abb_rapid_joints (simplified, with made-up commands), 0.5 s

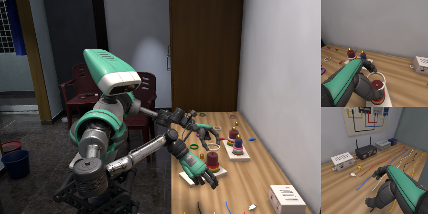R joints 86 84 -70 133 46 -83 122, 518 -324 143, 44 24 -87, 48 -88 0, 65, tips 14 7 124, 24 86 126, 7 87 125, -10 40 66, -21 39 59. L joints 75 13 -62 107 13 -101 112, 575 -61 151, 39 -42 -82, -79 -60 -7, 58, tips 16 -9 125, 24 -78 125, 6 -86 126, -10 -41 60, -22 -40 55. Torso joints 163. Base. Camera 394 -1178 742, -5 94 -33, 100 4 -4
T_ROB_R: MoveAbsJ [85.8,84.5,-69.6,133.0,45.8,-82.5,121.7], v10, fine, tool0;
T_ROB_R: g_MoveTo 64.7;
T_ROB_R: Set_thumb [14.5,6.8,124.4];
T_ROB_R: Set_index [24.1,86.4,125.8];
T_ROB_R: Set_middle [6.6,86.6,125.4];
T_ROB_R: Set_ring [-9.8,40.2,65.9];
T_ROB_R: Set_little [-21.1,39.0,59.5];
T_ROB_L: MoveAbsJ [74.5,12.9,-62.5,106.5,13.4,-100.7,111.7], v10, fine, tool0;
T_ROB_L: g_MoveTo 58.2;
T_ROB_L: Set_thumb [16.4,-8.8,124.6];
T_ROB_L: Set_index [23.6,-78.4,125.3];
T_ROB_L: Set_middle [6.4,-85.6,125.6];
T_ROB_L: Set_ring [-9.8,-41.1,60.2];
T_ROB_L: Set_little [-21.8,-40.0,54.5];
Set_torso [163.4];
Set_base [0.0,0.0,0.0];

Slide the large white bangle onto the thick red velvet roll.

T_ROB_R: g_MoveTo 64.8;
T_ROB_R: Set_thumb [14.6,6.7,125.0];
T_ROB_R: Set_index [24.1,86.5,125.8];
T_ROB_R: Set_middle [6.6,86.5,125.4];
T_ROB_R: Set_ring [-9.9,40.1,65.0];
T_ROB_R: Set_little [-20.8,38.9,59.6];
T_ROB_L: MoveAbsJ [73.2,12.9,-63.5,106.5,12.2,-99.5,112.3], v30, fine, tool0;
T_ROB_L: g_MoveTo 43.2;
T_ROB_L: Set_thumb [16.5,-14.8,124.6];
T_ROB_L: Set_index [23.6,-77.7,125.3];
T_ROB_L: Set_middle [6.4,-80.6,124.5];
T_ROB_L: Set_ring [-9.9,-41.6,59.7];
T_ROB_L: Set_little [-21.2,-40.6,53.9];
Set_base [0.0,-0.1,0.0];
